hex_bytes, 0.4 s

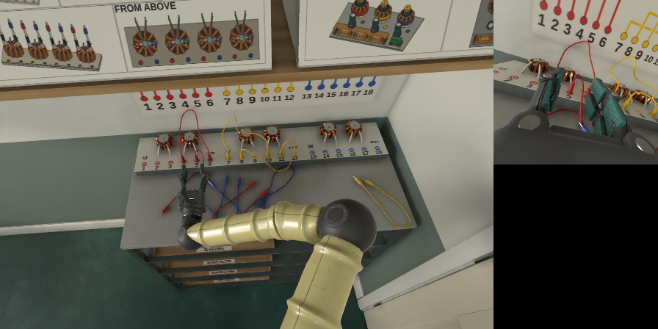R -208 873 538, -7 1 100, 100 -1 7, 50. Base. Camera 965, -2 84 54, 100 3 0

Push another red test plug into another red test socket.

8B076B5397CC4EC93D8E9800800800
